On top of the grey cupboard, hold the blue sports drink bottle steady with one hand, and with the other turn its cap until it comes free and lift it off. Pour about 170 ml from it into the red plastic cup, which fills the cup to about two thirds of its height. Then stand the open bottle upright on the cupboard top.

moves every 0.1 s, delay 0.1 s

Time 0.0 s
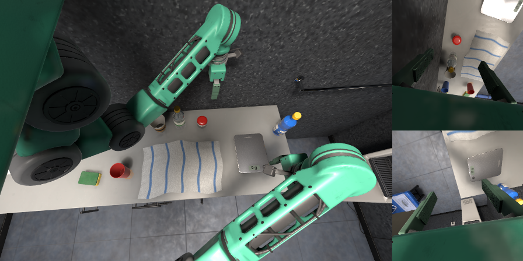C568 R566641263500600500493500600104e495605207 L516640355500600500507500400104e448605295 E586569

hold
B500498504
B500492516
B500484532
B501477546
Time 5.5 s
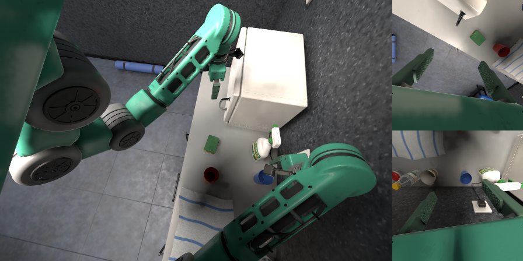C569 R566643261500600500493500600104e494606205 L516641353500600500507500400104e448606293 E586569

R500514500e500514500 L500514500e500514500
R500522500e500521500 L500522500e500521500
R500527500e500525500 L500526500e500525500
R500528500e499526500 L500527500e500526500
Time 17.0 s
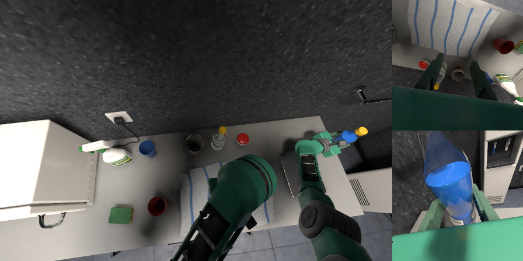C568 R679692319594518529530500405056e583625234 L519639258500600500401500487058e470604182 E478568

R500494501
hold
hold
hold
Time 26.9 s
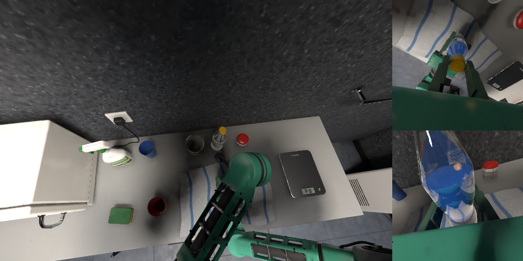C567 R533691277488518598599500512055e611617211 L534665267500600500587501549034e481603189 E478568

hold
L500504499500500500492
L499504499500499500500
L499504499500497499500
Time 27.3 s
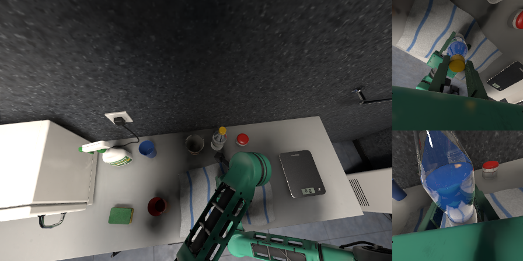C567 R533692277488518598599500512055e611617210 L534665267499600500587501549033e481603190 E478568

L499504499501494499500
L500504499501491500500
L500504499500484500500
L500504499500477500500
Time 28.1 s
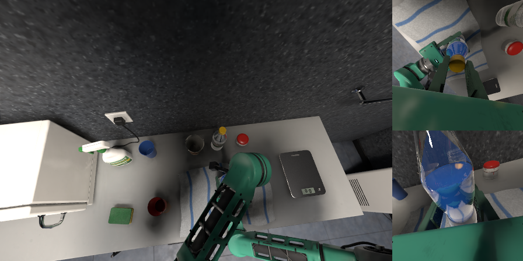C567 R533692277487518598599500514055e612617210 L534665267499600500552501585033e481605189 E478568

L500504500500444499500
L500503500501444499500
L500503499501444500500
L500504499501444500500
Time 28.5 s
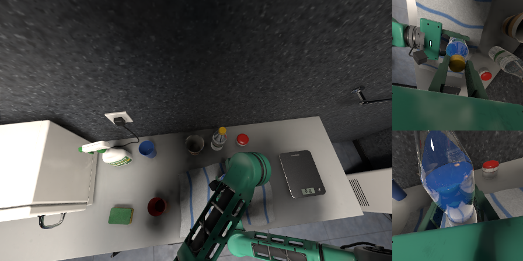C567 R533692277487518598599500513055e612617210 L534664267500600500478500598033e481608190 E478568

L500504500501444500500
L500504500501444499500
L500504499501444499500
L500504499500444499500e499505499
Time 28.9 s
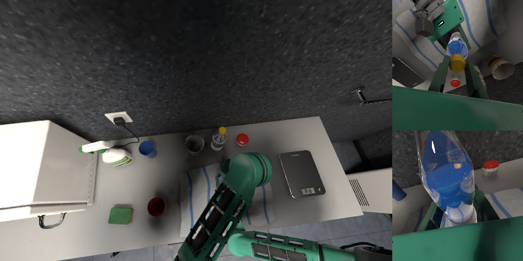C567 R533692277488518598599500513055e611617210 L534664267500600500416500555033e481610190 E478568

L500504499500444499500
L500504499500444499500
L500504499500444499500
L500504500500444499500
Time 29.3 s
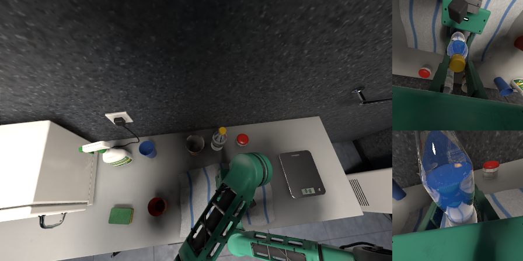C567 R533692277488518598599499513055e611617210 L534664267499600500402499481033e481612190 E478568

L500504500501443499500
L500504500501443498500
L499504499501444498500
L499504500501445498500
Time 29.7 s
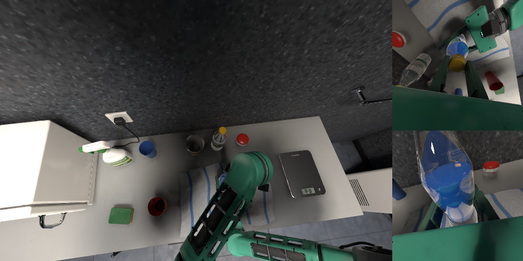C567 R533692277488518598599499513055e611617210 L534664267499600499444498417033e482615191 E478568

L500504500502444499500
L499504501502444500500
L499504500501444500500
L499504500501444499500
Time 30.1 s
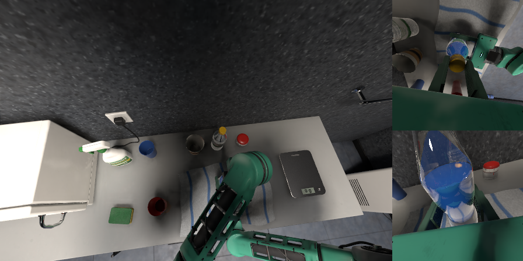C567 R533692277487517598599499513055e611618210 L535664267499600499517499401033e482617191 E478568

L499504500501444500500
L499504500501444500500
L499504499501444500500
L498504498500446500500
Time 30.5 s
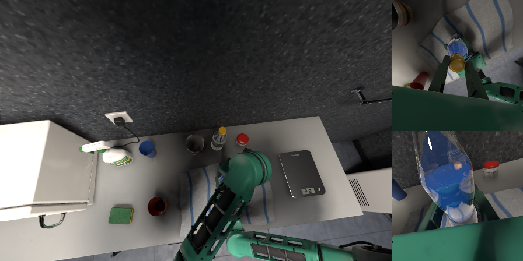C567 R533692276487517598599500513055e611617210 L535664267500600500581500441033e482619191 E478568

L499504498500458500500
L500504499499472500500
L500502499499485500500
L499501499
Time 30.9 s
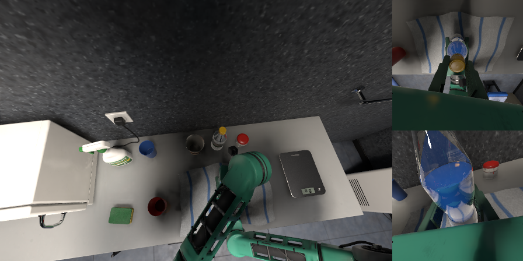C567 R533692276487517598599500513055e611617211 L534664267500600500599500489033e482621191 E478568

L499499499
L499498499
L500498500
L500498500
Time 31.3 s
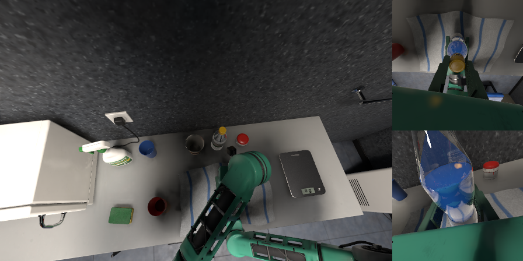C567 R533692276488517598599500513055e611617211 L534663267500600500600500492033e482621191 E478568

hold
hold
hold
L496492497
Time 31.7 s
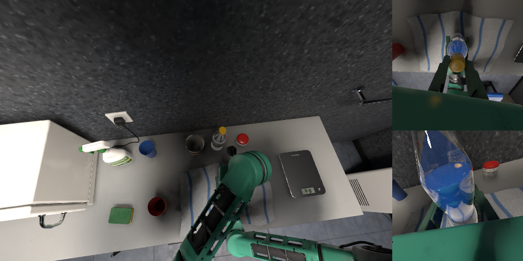C567 R533692276488517598599500513055e611617211 L534663267500600500600500492033e482621191 E478568

Re500501500 L490485494e494495493
L477487486
L465496478500501501500
L457506472500502501500
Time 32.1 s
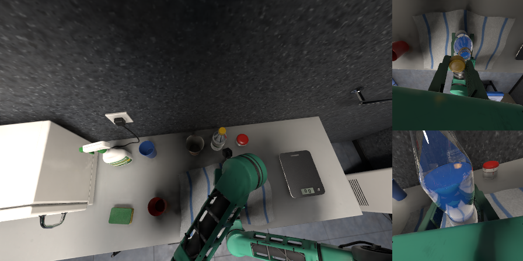C567 R533692277488518598599500513055e611618210 L528659263500600500600500492033e479621188 E478568

L455511472500502500500
L455516472499503500500
L455518472499503501500
L456519473500503501500
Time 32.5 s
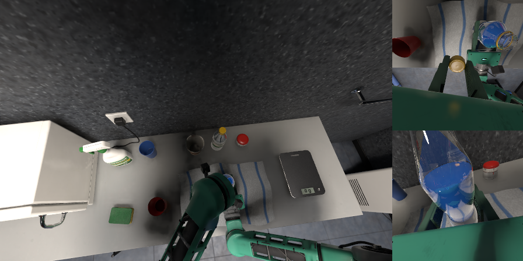C567 R533692277488518598599500513055e611618210 L510664252501600500599499488033e469624173 E478568

L456520473500503501500
L456521472500503500500
L457521473500503500500
L457521473
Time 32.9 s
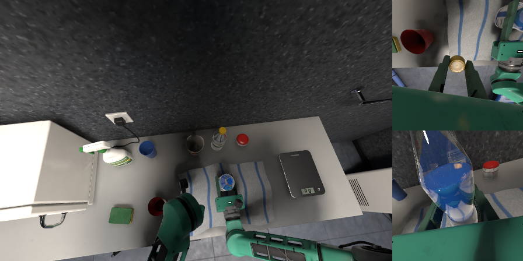C567 R533692277488518598599500513055e611618210 L492672241501600500599499484033e461624155 E478568

L456521473500502501500
L456521473500503501500
L457522473500503501500
L460526475500503501500
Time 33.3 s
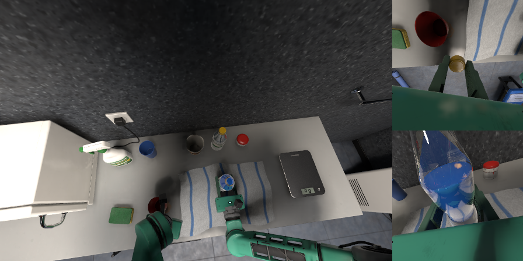C567 R533692276488518598599500513055e611618210 L475681230500600500598500480033e461621138 E478568

L462531476500503501500
L467537480500503500500
L472543483
R500500500 L479548488500501501500
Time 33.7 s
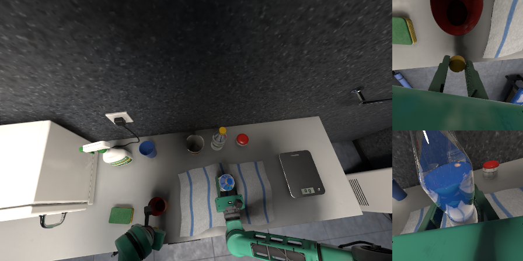C567 R533692276488518598599500513055e611618210 L460694220501600500597499476033e470617128 E478568

R500498500 L485548491
R499491500 L492542495
R497482499500500499500 L497533498
R492476498501499494500e509497503 L499524500
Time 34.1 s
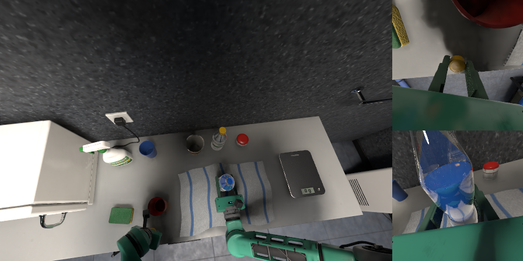C567 R533690276488518598599500513055e612618211 L455712217500600500597500476033e475619129 E478568

R487474496502498489500e505499505 L499516500500500500512
R482480494503497486500e497502506 L500508500
R478486493503497485500e490504507
R478494493503497484500e485507506
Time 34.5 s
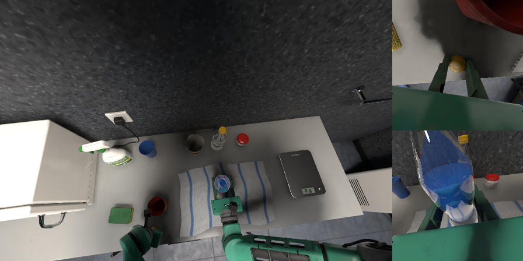C568 R522683275487517598598484515055e609618213 L450718218500600500597500476033e471623131 E478568

R476496493503497483500e482508505 L500503499
R477500493503497483500e481508503 L500498501
R476501493503497484500 L499497501
R477502493503497484500 L500487501
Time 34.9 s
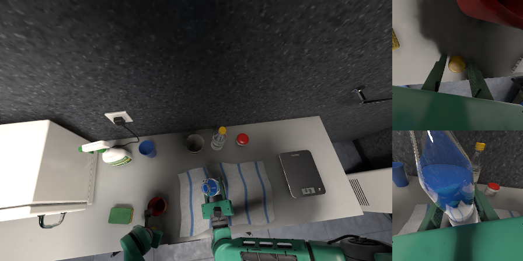C568 R513682272487516598590461518055e602621215 L450719217500600500597500476045e471623131 E478568

R476503493503497484500 L500476500
R477504493503497484500 L500463499
R477505492504497484500 L499453499500500500540
R478506492504498483500 L500446499500500500540
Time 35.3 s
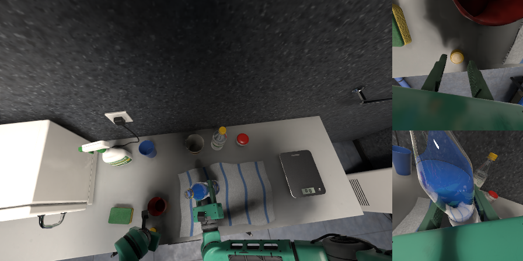C568 R504684269487514598578441519055e593624215 L450707217500600500597500476045e471621129 E478568

R478506493504498483500 L500444498500500500540
R477506493504498484500 L499443496500500500540
R478507493504498484500 L498444495500500499540
R478508493504498485500 L498448494499500499540
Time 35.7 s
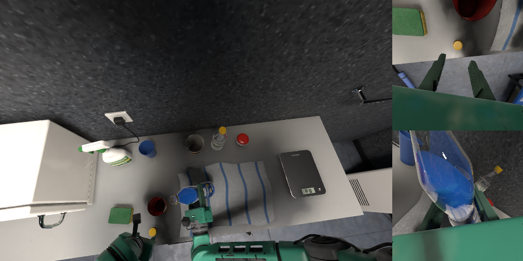C568 R495687266487511599562423516055e582627214 L450685216500600500597501476055e472616124 E478568

R478508493503498487500 L499453494499500500540
R480507494502498492500 L499463495500500500536
R484505494501498496500 L499474496
R492503497 L500487497
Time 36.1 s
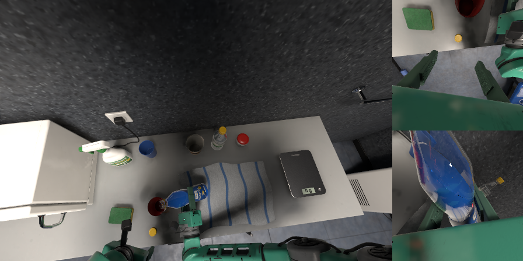C568 R486690263486509599549414514055e572629213 L449667214500600501597500476090e474612123 E478568

R497501499500499499500 Le499515504
L500500500
Le498517504
Le498516504
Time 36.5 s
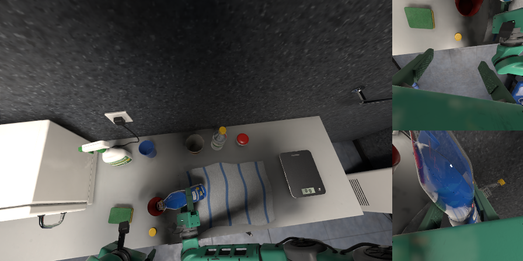C568 R485690262485509599548413515055e569629213 L449665213500600500597500476104e475612123 E478568

hold
hold
R501499501501500497500
R502499501502500495500
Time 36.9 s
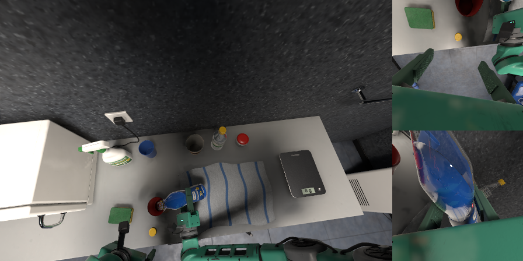C568 R485690262485509599548413515055e570629213 L449665213500600500597500476104e475612123 E478568

R503499501502500492500
R502499501502500491500
R502498501503500490500
R502498501504500490500
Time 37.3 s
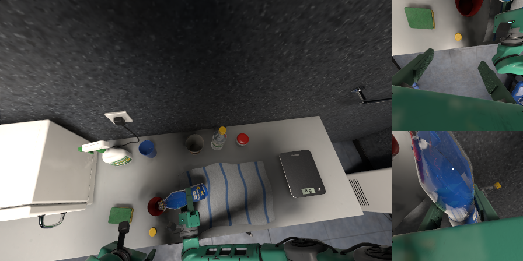C568 R486690263486507599538408512055e570629213 L449665213500600500597500476104e475612123 E478568

R502497501503500490500
R502495501503500489500
R502493501503500490500
R502492501503500492500
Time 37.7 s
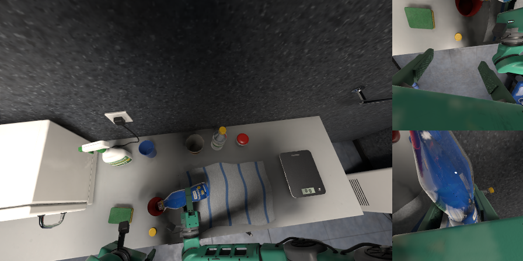C568 R487689263487505599524403508055e569629213 L449665213500600500597500476104e475612123 E478568

R501493500502500493500
R500493500502500494500
R499493500502500495500
R500494500502500496500
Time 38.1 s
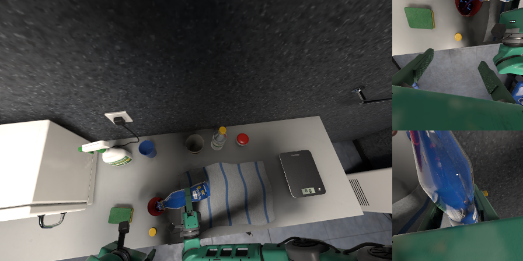C568 R487686263487503599515401505055e570628213 L449665213500600500597500476104e475612123 E478568

hold
R501498500500500498500
R500498501
R500498501501500499500
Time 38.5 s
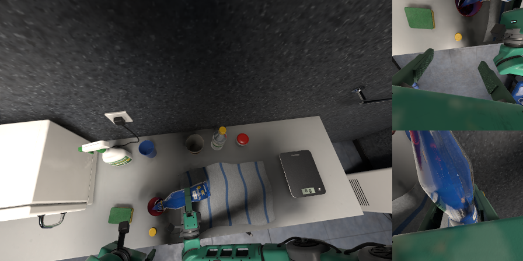C568 R487685263487502599511401504055e571628213 L449665213500600500597500476104e475612123 E478568

R500498500501500499500
R500498500501500498500
R499497500
R500498500500500498500
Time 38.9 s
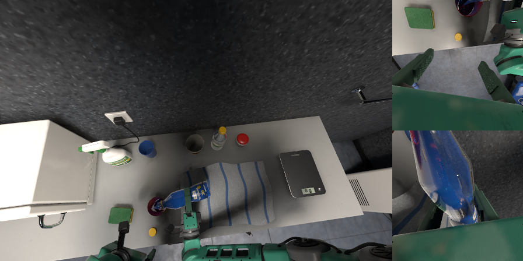C568 R487684263487501599509400503055e571628213 L449665213500600500597500476104e475612123 E478568

R499497500
R500498500500500499500
R500498500501500499500
R500498500501500498500
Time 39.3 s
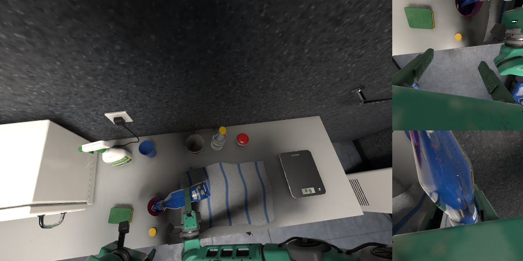C568 R487684263487502599508400503055e571628213 L449665213500600500597500476104e475612123 E478568

R500498500
R500497500500500499500
hold
R500499500
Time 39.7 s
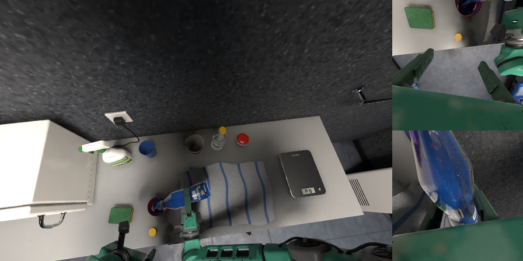C568 R487683263487501599506400502055e571628213 L449665213500600500597500476104e475612123 E478568

R500501500
R500502501500500501500
R500503501499500502500
R500503500499500503500
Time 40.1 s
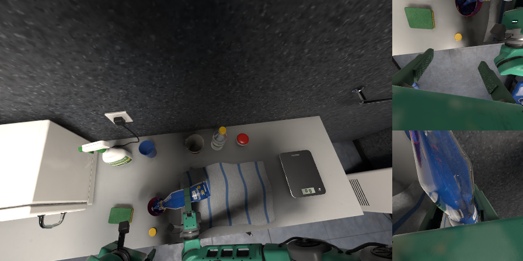C568 R487684263487501599506400502055e571628213 L449665213500600500597500476104e475612123 E478568

R499502500499500503500
R500502500499500503500
R500501500
hold
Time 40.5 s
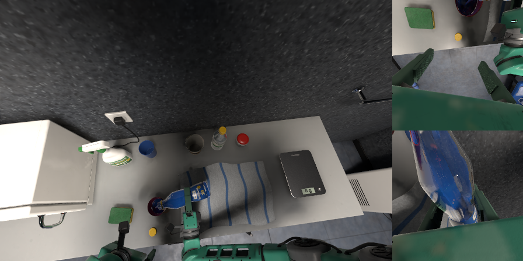C568 R487685263487502599511401504055e571628213 L449665213500600500597500476104e475612123 E478568

hold
hold
hold
hold
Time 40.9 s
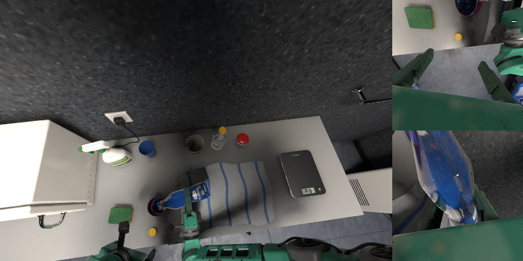C568 R487685263487502599511401504055e571628213 L449665213500600500597500476104e475612123 E478568

hold
hold
hold
hold
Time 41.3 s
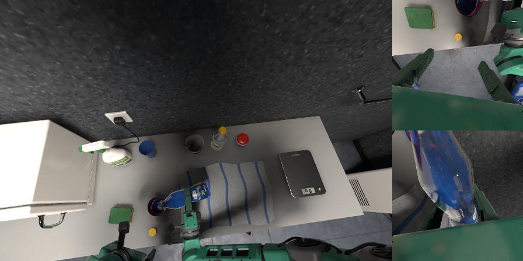C568 R487685263487502599511401504055e571628213 L449665213500600500597500476104e475612123 E478568

hold
R500498500501500498500
R500496500501500497500
R500496500501500497500
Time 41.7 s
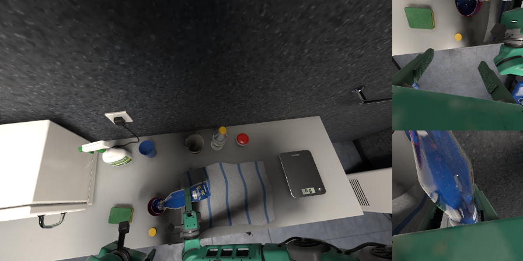C568 R487684263487502599509400503055e571628213 L449665213500600500597500476104e475612123 E478568

R500497500501500498500
R499497500501500498500
R499497500501500498500
hold
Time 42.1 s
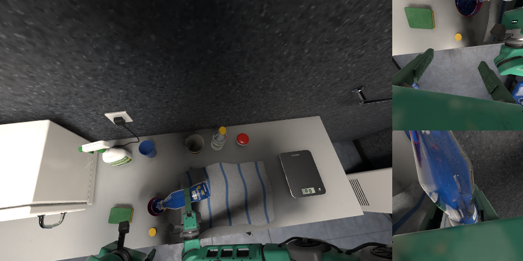C568 R487683263487501599506400502055e571628213 L449665213500600500597500476104e475612123 E478568

R500498501500500498500
R500497500500500498500
R500497500
R500498500501500499500
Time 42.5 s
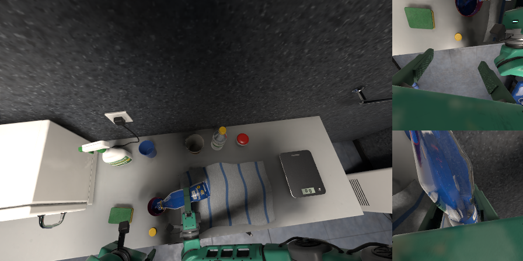C568 R487682263487501599504400502055e572628213 L449665213500600500597500476104e475612123 E478568

R500498500501500498500
R500499500
R500500500500500500500
R500504500499500504500
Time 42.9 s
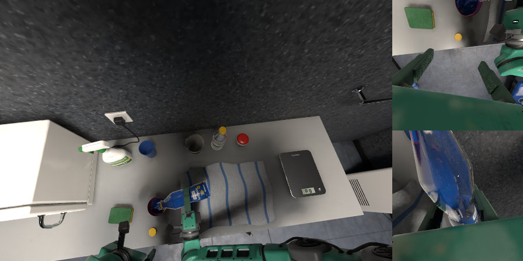C568 R487682263487501599502400501055e572628213 L449665213500600500597500476104e475612123 E478568

R500507500498500507500
R500513500496500511500
R499516500495500515500
R498515500494500517500
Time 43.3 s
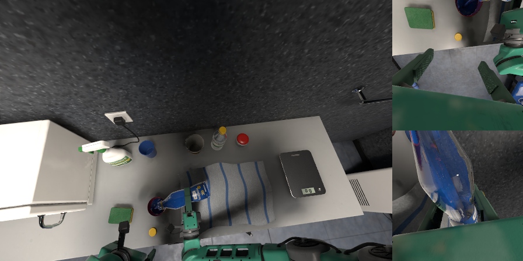C568 R487686263487503599514401504055e571628213 L449665213500600500597500476104e475612123 E478568

R496511499494500518500
R496506499494500518500
R495503498495500517500
R495501499496500512500
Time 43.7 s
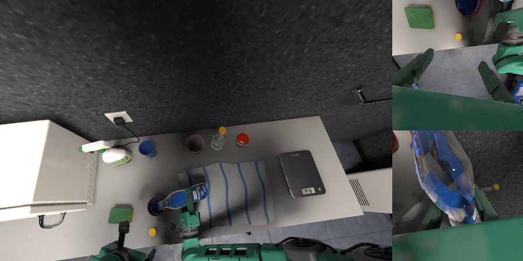C568 R486690263486507599539409512055e569629213 L449665213500600500597500476104e475612123 E478568

R496497500497500508500
R496480503498499508500
R496464506497498511500
R494462512496497514500
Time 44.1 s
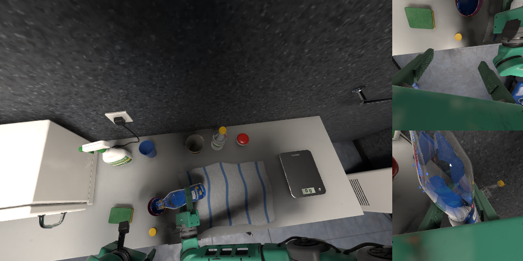C568 R484686263484510598551416517055e571629213 L449665213500600500597500476104e475612123 E478568

R490469518495495516500
R485478524494495517500
R484485527494495516500
R483492530494494516500
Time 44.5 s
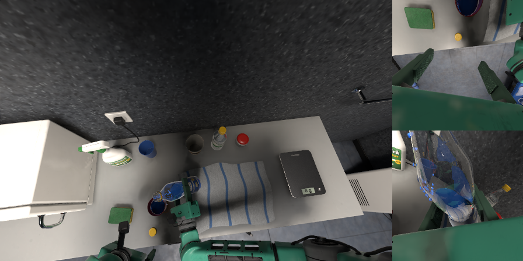C568 R479674271475513596568431527055e581627213 L449665213500600500597500476104e475612123 E478568

R482497531493494516500
R482500531492494517500
R481500531492494517500
R482503530492494516500
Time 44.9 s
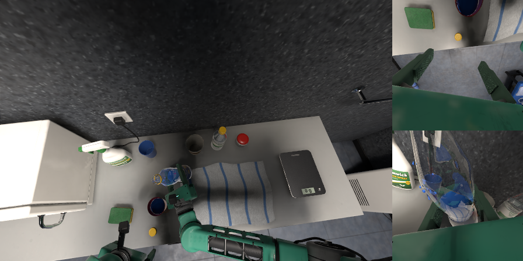C568 R472673284464515592579452538054e581627212 L449665213500600500597500476104e475612123 E478568

R483505530492494515500
R483511528491494515500
R484516526490493515500
R486523521490493515500
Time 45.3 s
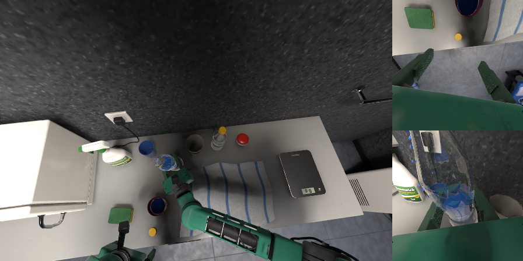C568 R465676295453517587583476550054e578629211 L449665213500600500597500476104e475612123 E478568

R489529516491493514500
R492535509492493511500
R495537504494495507500
R498531502497497504500
